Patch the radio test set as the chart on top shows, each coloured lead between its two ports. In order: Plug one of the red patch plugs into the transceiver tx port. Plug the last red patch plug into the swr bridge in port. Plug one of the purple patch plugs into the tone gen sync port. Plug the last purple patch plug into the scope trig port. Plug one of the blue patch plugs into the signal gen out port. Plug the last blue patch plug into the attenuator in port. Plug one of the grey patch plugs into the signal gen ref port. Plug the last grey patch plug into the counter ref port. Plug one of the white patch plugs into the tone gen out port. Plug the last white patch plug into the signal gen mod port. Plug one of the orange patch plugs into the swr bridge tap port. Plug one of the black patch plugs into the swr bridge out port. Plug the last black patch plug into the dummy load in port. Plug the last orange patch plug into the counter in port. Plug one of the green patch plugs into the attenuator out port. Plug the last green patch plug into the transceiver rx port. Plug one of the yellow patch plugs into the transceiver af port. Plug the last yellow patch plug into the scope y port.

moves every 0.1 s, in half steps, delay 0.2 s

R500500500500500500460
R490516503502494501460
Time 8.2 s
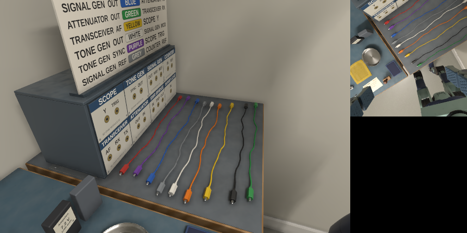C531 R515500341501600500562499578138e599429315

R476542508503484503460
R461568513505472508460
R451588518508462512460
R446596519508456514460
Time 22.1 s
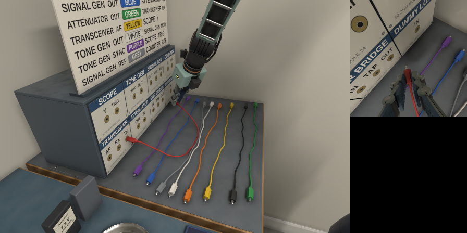C531 R500594435470586541581500559014e546470350

R473502445500448500500e536490530
R467506458498452499500e511504517
R462506482498464499500e489518507
R463506503500478500500e478524502
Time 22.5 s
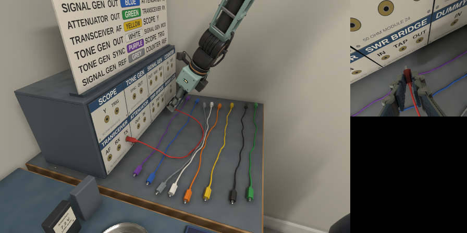C531 R496593422456586527552499585014e559463360

R476504508e485518501
hold
hold
R500500500500500500500
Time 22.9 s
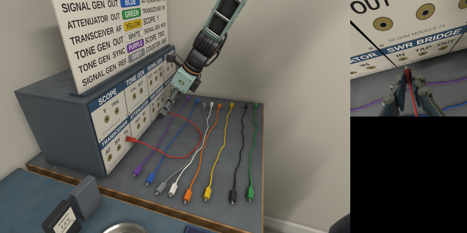C531 R489594421453586518536500593014e556467361

hold
R500500500
hold
R491500501502498505500
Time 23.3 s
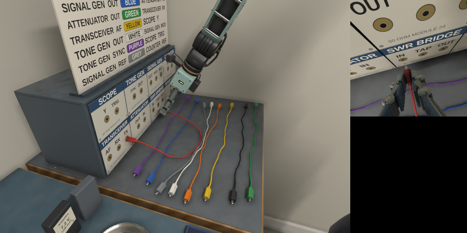C531 R489594421453586519536500593014e556467361

R482502502503496510500
R483502506502498507500
R485498507
R483498506
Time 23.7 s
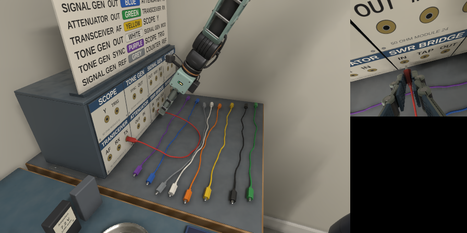C531 R487594421449584519535500594014e558468364

R478498507
R473498509503500503500
R468496512504500508500
R463496514
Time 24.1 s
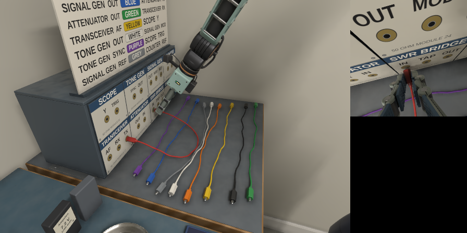C531 R485594422449584518534500594014e556469363

R460494515503500510500
R463494514
R475496510
R490498505503502503500
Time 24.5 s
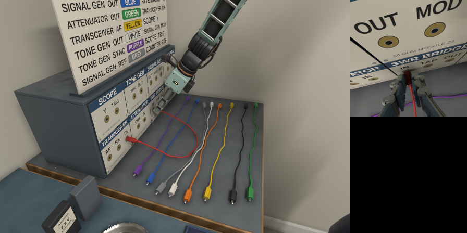C531 R483594423448583519534500594013e556471364

R503500499501502498500
R506500500
hold
R504500500
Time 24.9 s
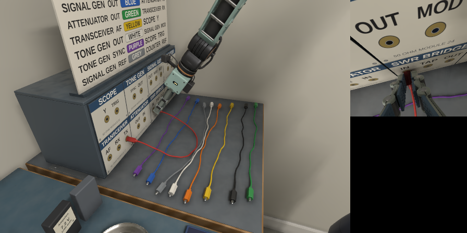C531 R483594423448583519535500594012e556470364

hold
R505500498500500500510
hold
hold
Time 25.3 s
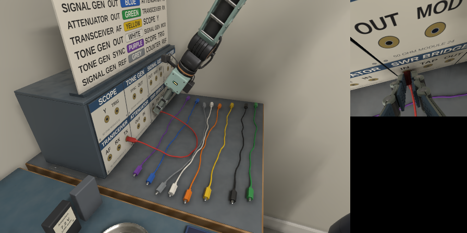C531 R483594423448583519535500594012e557470364

hold
R503496499
R515472495500498500500
R524446487500494500500
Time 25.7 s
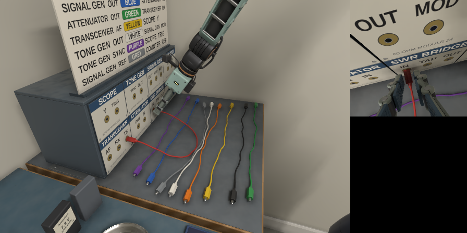C531 R483594423448583519535500594023e557469364

R521426472500476500500
R512426451499456497500
R498450431500446496500e509472476
R484478415500442496500e497490484
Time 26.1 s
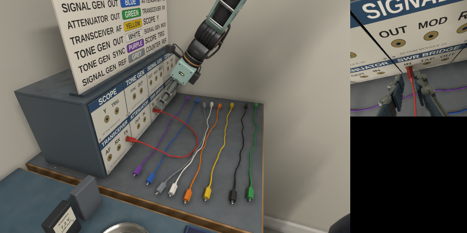C531 R487584419446583515527500596023e562461361

R475498412499442497500e489502494
R474502414499442497500e485510499
R475504418499444497500
R474506420501444498500
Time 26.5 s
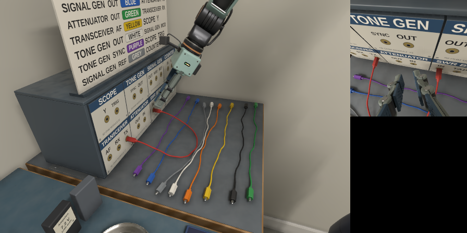C531 R485577403447584493486500599023e563458357

R474510420501444498500
R474516420501444496500
R473520418501444498500
R472528415501444498500
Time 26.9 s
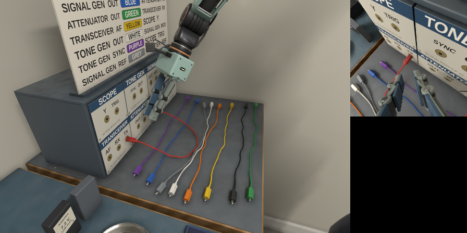C531 R479578385456585472446500584023e558461357

R473544422503448499500e453548489
R475558429503450499500e448558490
R483560453501460498500e458560497
R492550482500474500500e473550505
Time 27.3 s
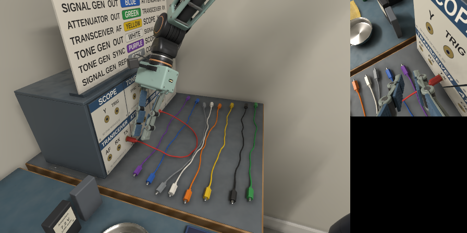C531 R474584367472586458416500555023e549470355

R498530495
hold
hold
R502498501500500500500
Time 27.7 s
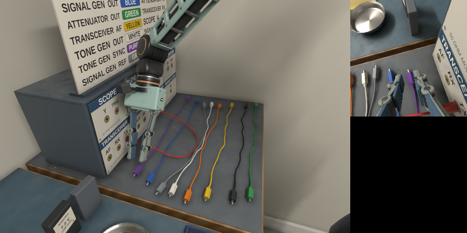C531 R471595361483587453407500536023e542480355

hold
R500504500
R498526499
R498546499502498501500
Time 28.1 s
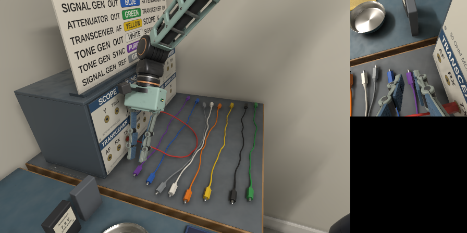C531 R472595361482587453407500536023e543480355

R498548499
R498536499
R500522500
hold
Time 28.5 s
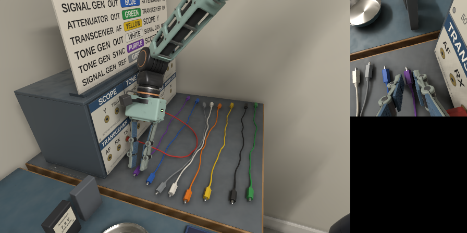C531 R471603360483587453406500535023e541485357

hold
R500506500500500500477
hold
hold
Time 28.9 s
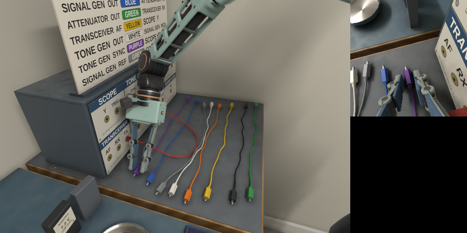C531 R471605360483587453406500535022e540487357

hold
hold
hold
hold
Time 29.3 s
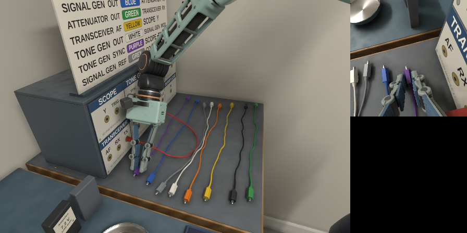C531 R471605360483587453406500535014e540487357

hold
R500472504500506500500
R504440508500514500500
R506420513500530500500
R507420515500546500500e539414476
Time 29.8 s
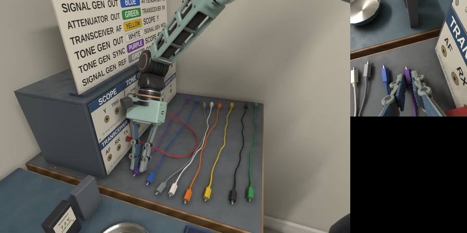C531 R471603361482587453407500536014e541485357

R508424518499554502500e543416471
R508432518497554501500
R511438523498554499500
R513446528498554499500
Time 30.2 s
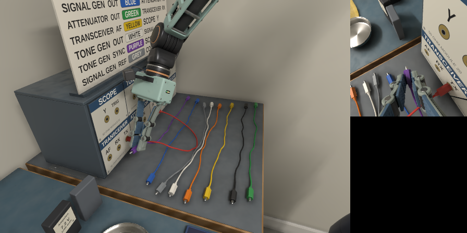C531 R473586364468586462422499563014e550467353

R517452534500554500500
R522458540500554500500
R525466543500554500500
R527472548500554500500
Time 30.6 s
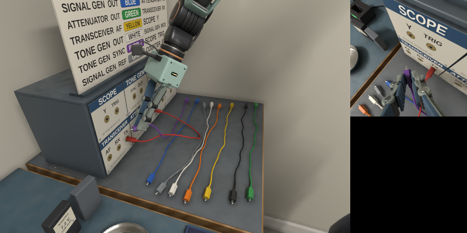C531 R476574370455586477454500589014e559454346

R527478553500554500500
R526480557500554500500
R515484557500554500500e497490469
R500488553500548500500e480502467
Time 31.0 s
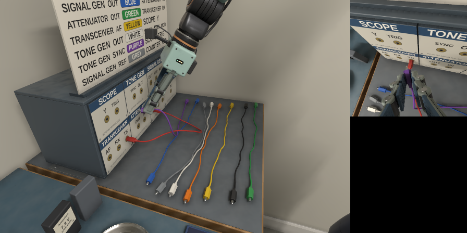C531 R481567380449586497494500600014e566447341

R477496540500536500500e467512473
R466502524500522500500
R475504510
R490502503502504501500
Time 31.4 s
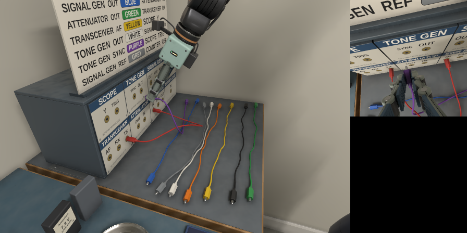C531 R481565391451586514529500596014e562446335

R500498500
hold
hold
hold
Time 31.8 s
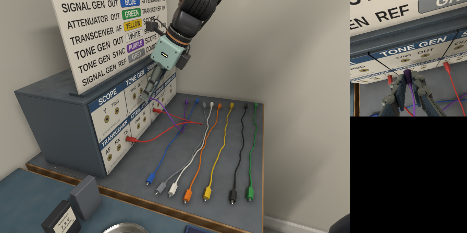C531 R478565393452586517533500594014e559448333

R495502502499502497500
R487504506
R485504507499502497500
R485502507
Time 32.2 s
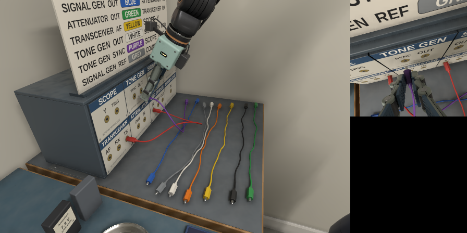C531 R477565393453587517534500594014e559448333

R482498508
R480498508501500503500
R478500509
R470500512502500505500
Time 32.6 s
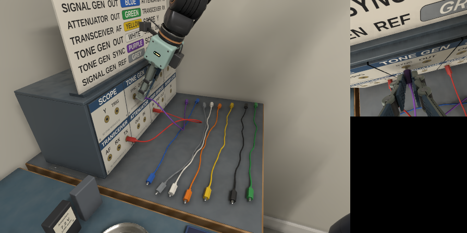C531 R474566394454587517534500594014e555451332

R467498514504500508500
R465498513
R472498511504500508500
R475498510
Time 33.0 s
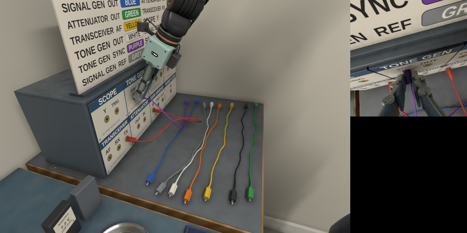C531 R472566395453587516534501594014e554453333

R488498504503500503500
R503498499502500501500
R505498498500500500500
R505498498
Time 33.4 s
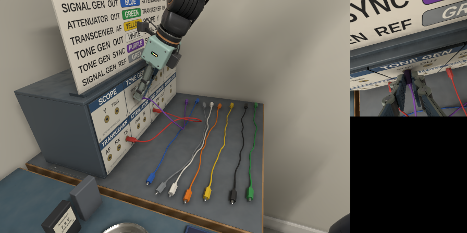C531 R472566395453587517534500594014e554452333

hold
hold
R501498498500500500500
hold
hold
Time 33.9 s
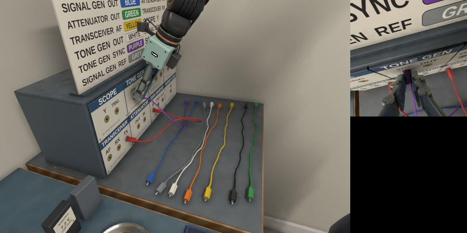C531 R472566395453587517534500594014e555452333

R503498499
R500500500
hold
hold
hold
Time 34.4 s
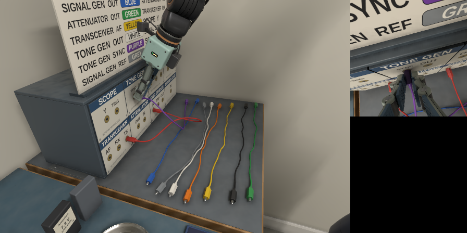C531 R472566395453587517534500594014e555452333

R500500500500500500510
R500500500500500500508
hold
hold
R505494498
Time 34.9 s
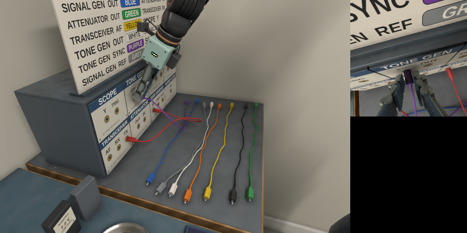C531 R472566395453587517534500594024e555452333

R518470492
R532448493500504500500
R543442510500518500500
R546456536498534499500
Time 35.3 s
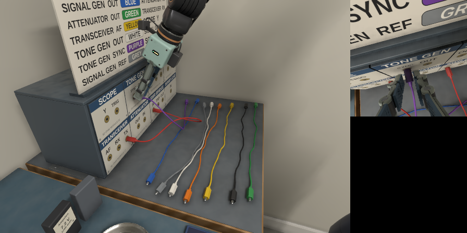C531 R474563394453587517534500594022e557450332

R545496563498542499500
R548534584500546500500
R545554591500550500500
R545558591500554500500e435556504
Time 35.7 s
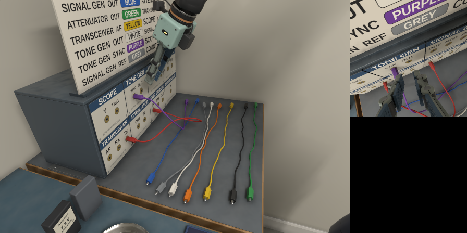C531 R484555401458587526554501584022e560446326

R540558587500554500500
R538560587503554499500
R538560587503554499500
R538560587502552501500
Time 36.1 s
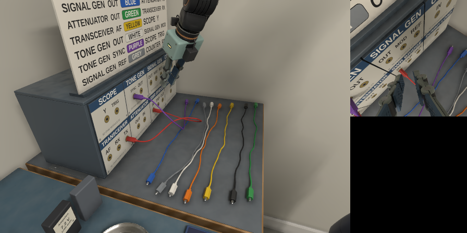C531 R494567421471587540582501557022e548457329

R538560587502550501500
R540562587500550500500
R535560583500544500500
R534554576502538501500e482602549
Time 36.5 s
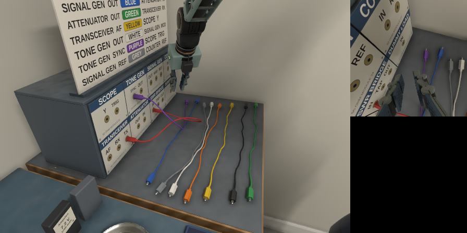C531 R502581441490587548598500521022e534478333

R527542559502528501500
R517530540502518501500
R509514521
R504506506
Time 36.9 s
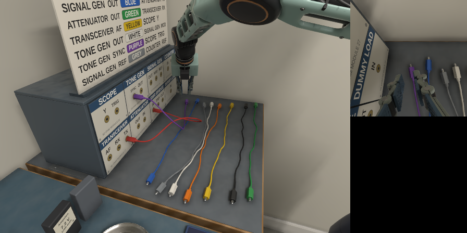C531 R509593457505587549600499492022e530500344

hold
hold
hold
R500504500
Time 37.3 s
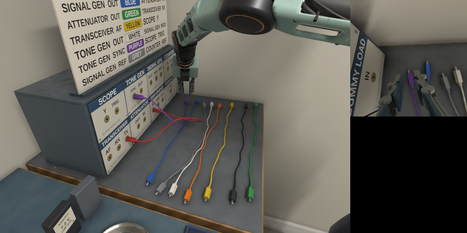C531 R511594460506587550599500489022e530503346

R497526501
R497550501500502500500
R497554501
R499540502
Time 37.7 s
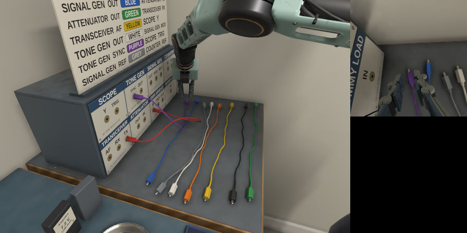C531 R510598460506587549599500489022e530504346

R500522500501500503500
hold
hold
R500502500500500500478
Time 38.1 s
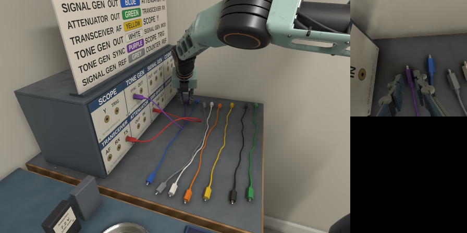C531 R510605460506586550599501488022e530510348

hold
hold
hold
hold
